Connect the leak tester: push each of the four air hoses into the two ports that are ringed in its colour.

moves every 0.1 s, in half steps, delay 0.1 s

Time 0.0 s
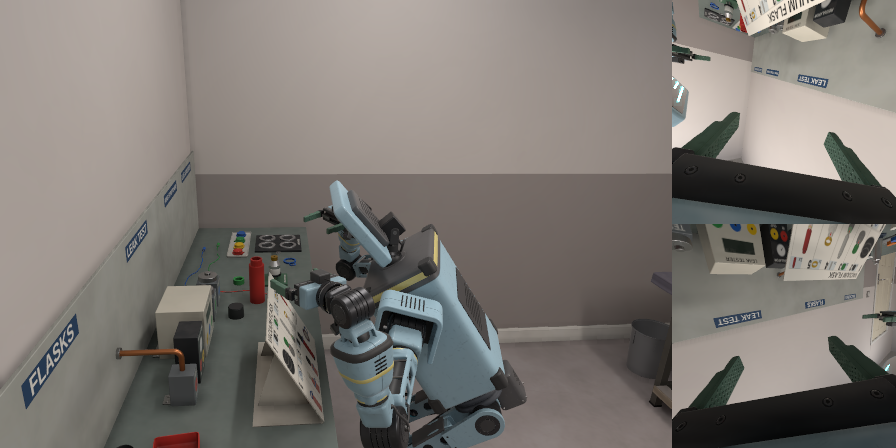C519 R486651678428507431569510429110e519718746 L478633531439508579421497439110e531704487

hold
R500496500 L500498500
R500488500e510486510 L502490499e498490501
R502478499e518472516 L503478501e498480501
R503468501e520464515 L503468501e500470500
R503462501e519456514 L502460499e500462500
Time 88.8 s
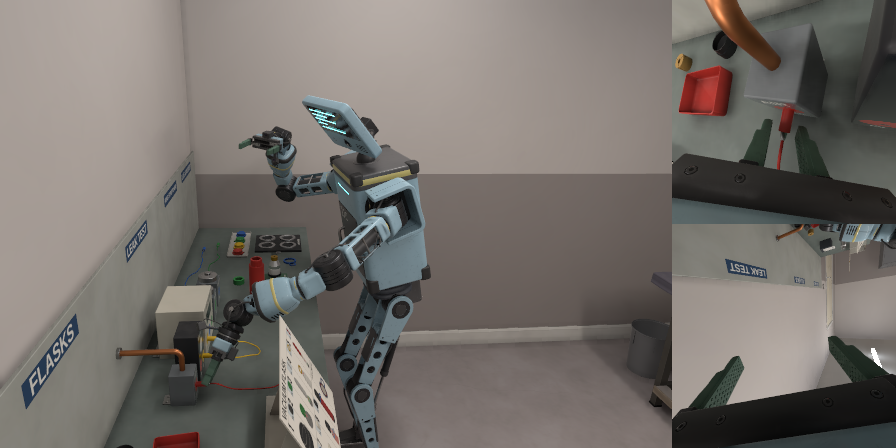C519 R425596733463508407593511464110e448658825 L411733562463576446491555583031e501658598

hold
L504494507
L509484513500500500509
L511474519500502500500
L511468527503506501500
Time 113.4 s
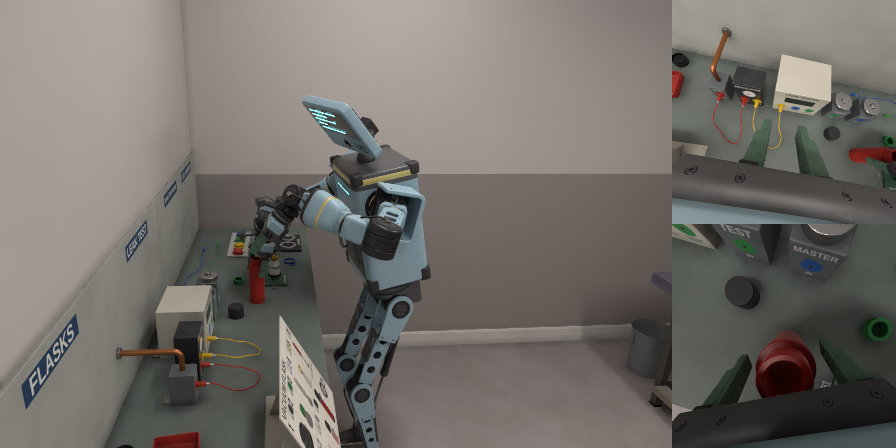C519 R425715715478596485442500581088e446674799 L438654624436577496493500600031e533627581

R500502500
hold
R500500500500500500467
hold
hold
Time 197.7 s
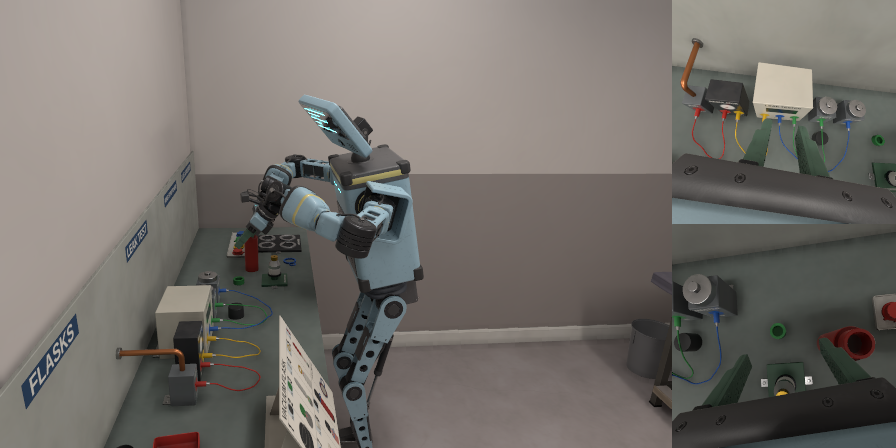C519 R413690764459591490477500597088e456637844 L425654636436577501502500600031e516627584

R497500507
R496500515
R491500530
R489500544
R484500559
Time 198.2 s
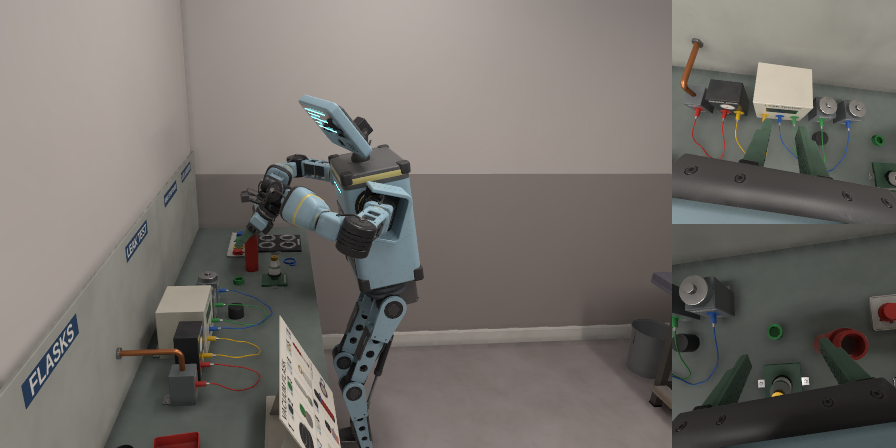C519 R412690768459590490477500597088e458637846 L425654636436577501502500600031e516627584

R481502568
R480508570
R481514564
R486516551
R490514536
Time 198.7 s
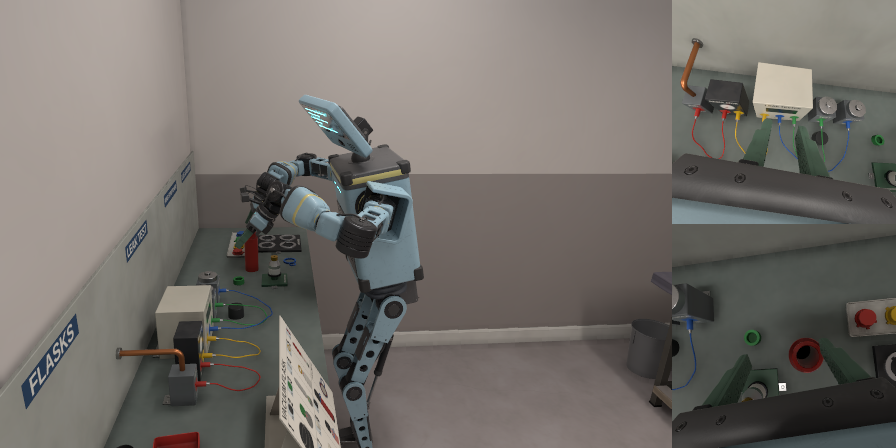C519 R408692785459590490477500597088e469637856 L425654636436577501502500600031e516627584

R495514521
R497512509
hold
R500502500
hold
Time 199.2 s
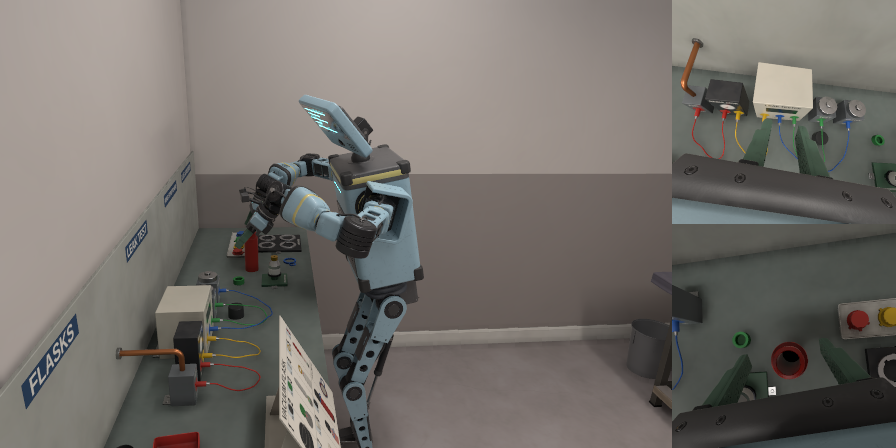C519 R406695790458590490477500597088e472638859 L425654636436577501502500600031e516627584

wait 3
R500506500
R500516500502500499500
R500530500e495502496
R503542501
R503550501
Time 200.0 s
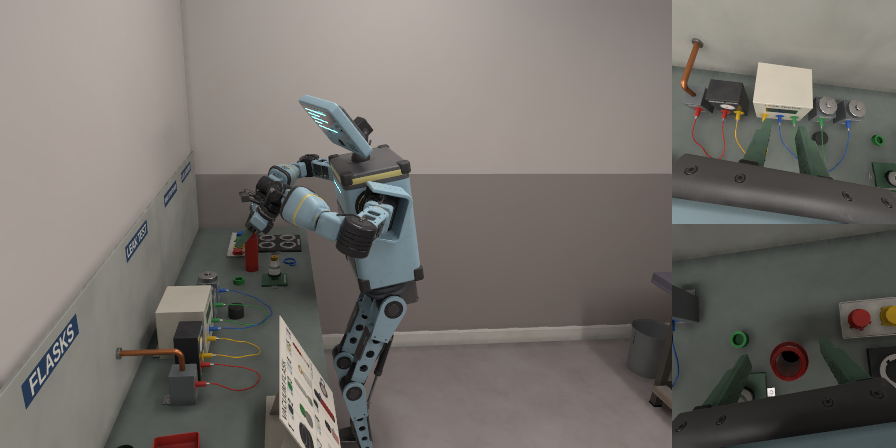C519 R406699790459591491477500597088e472639858 L425654636436577501502500600031e516627584

R503556501
R503552501
R503548501
R503534501
R500520500
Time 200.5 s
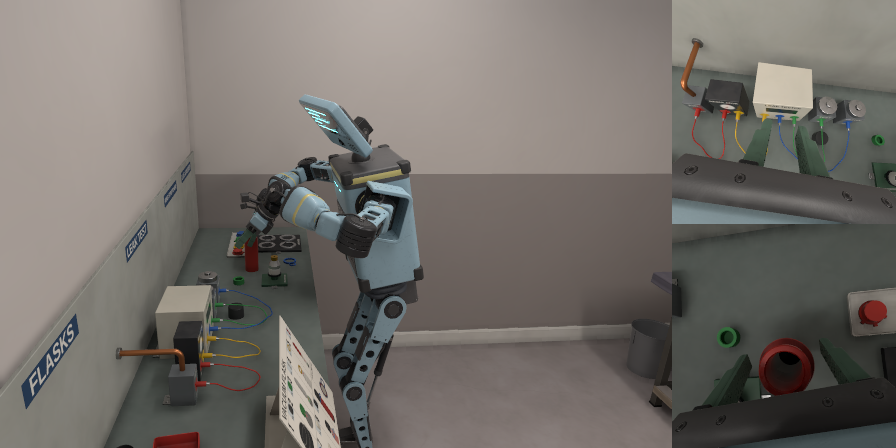C519 R407712790459591491477500597088e471643857 L425654636436577501502500600031e516626584

R500508500
hold
hold
R500500500500502500466
hold
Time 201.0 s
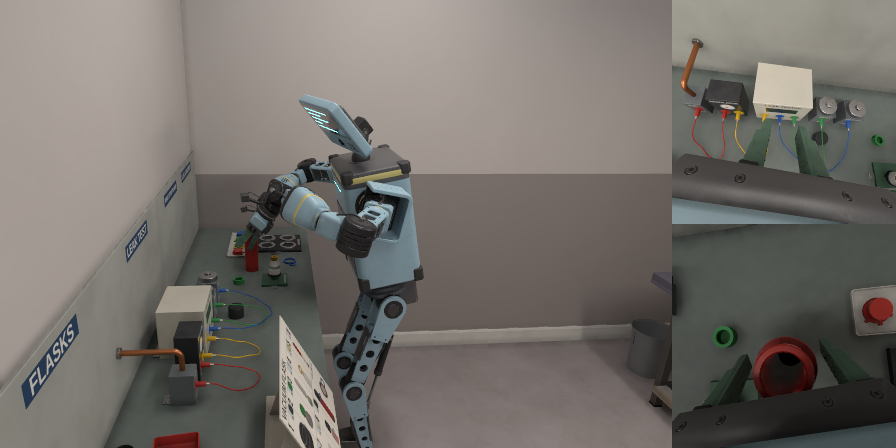C519 R407715790459591491477500597088e471644857 L425654636436577501502500600031e516626584

R500500500
hold
hold
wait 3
R498494501
R499484498
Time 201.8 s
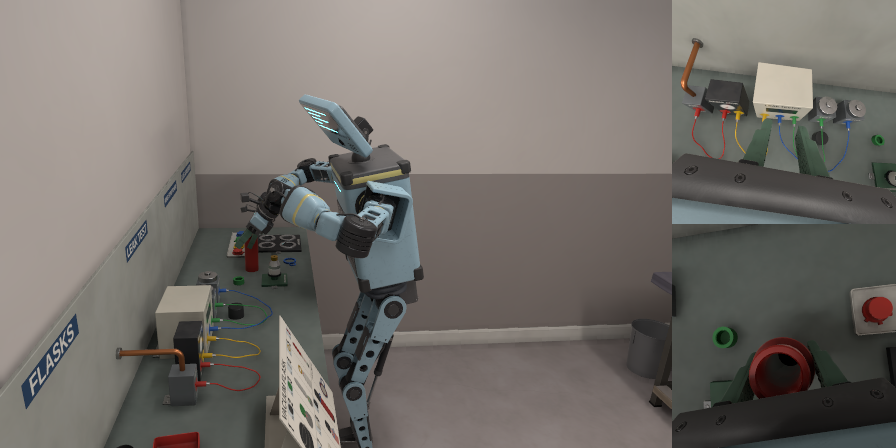C519 R407715790459591491478500598059e471644857 L425654636436577501502500600031e516626584

R500472490
R501464480500498500500
R504458463e479484487
R507454447
R510456430
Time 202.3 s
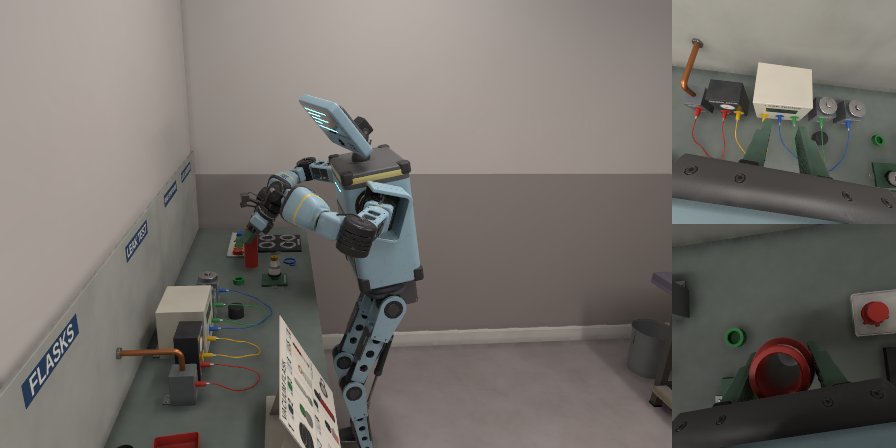C519 R407707786459591491477500597059e469642856 L425654636436577501502500600031e516627584

R516460417
R521470406
R523482402e439498432
R525494398e439500425
R528502399e444508417
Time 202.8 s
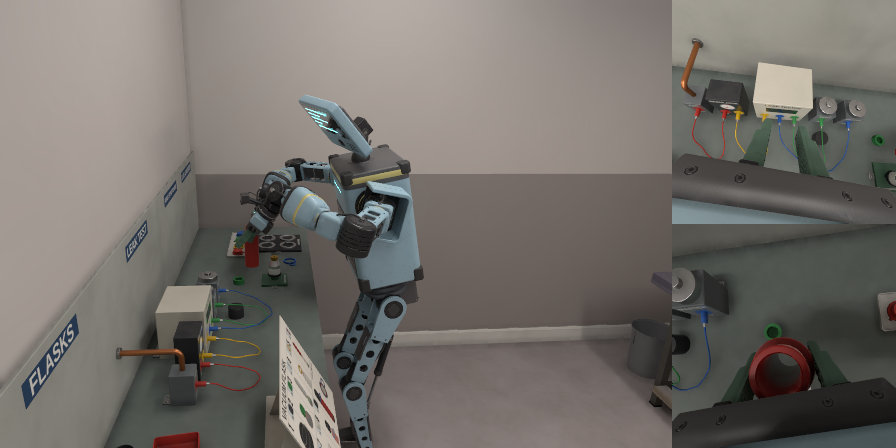C519 R412698763459591491477499597059e455641842 L425654636436577501502500600031e516627584

R534512400e449516414
R535518402498500501500e455520409
R532526405e464526411
R529532415e473528414
R523538431e483528429
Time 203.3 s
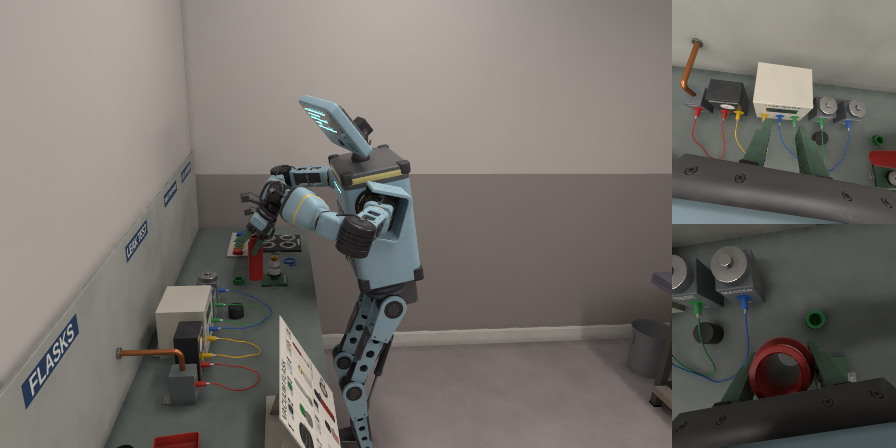C519 R421702736459591491477500597059e441645818 L425654636436577501502500600031e516627584

R519542446e491530444
R513540462e497526461
R509536477e500522476
R503528491
R501522497
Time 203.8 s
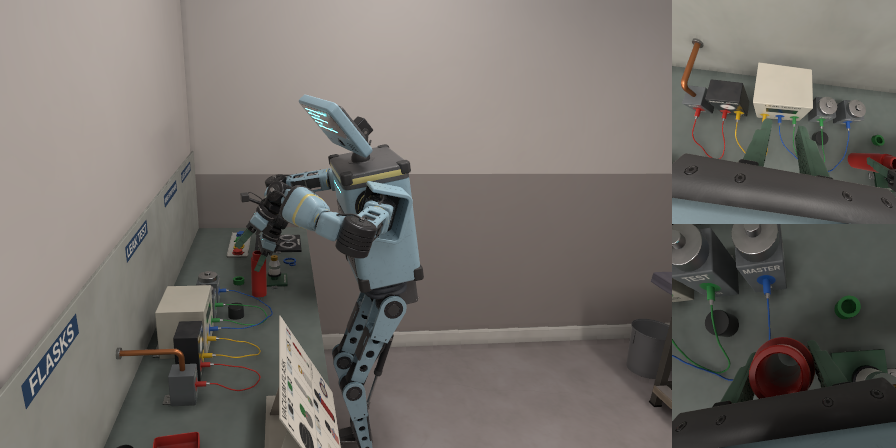C519 R425713723459591491477500597059e439652804 L425654636436577501502500600031e516626584

R499508498
R500502500
hold
hold
R500500500
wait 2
